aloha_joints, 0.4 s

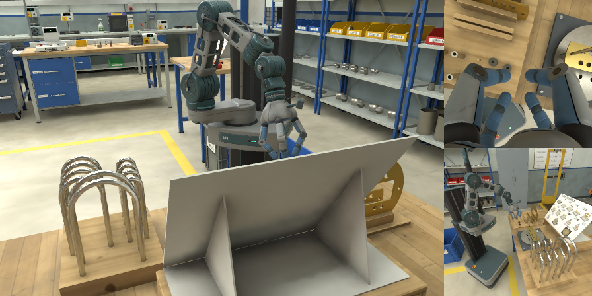R joints 41 -108 12 116 9 31 139, 396 267 139, 26 27 -93, 23 -95 -21, 40, tips 0 -29 157, 29 0 157, 0 30 157, -30 0 158. Torso joints 578. Base. Camera 1393 470 561, -86 -35 -37, -37 93 -2
[0.722, -1.885, 0.210, 2.018, 0.152, 0.545, 2.423, 0.25, 0.000, -0.029, 0.157, 0.029, 0.000, 0.157, 0.000, 0.030, 0.157, -0.030, 0.000, 0.158, 0.578, 0.000, 0.000, 0.000]

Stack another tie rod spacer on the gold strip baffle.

[0.303, -1.617, 0.497, 1.572, 0.043, 1.024, 2.525, 0.25, 0.000, -0.029, 0.157, 0.029, 0.000, 0.157, 0.000, 0.030, 0.158, -0.030, 0.000, 0.158, 0.578, 0.000, 0.000, 0.001]
